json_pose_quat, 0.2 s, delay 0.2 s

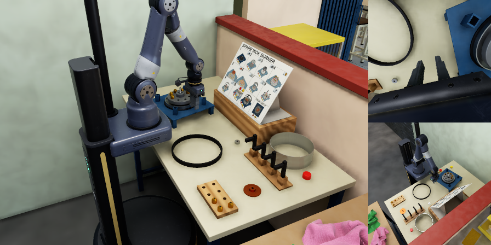R 348 35 152, -1 0 -100, -5 100 0, 27. Base. Camera -369 -1248 965, 39 76 -53, 88 -47 -2
{"arm": {"position": [0.348, 0.035, 0.152], "rotation": [0.005, 0.025, -1.000, -0.001], "gripper": 0.027}, "base": [0.000, 0.000, 0.000]}

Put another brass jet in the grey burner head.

{"arm": {"position": [0.334, -0.063, 0.136], "rotation": [0.005, -0.098, -0.995, 0.000]}}
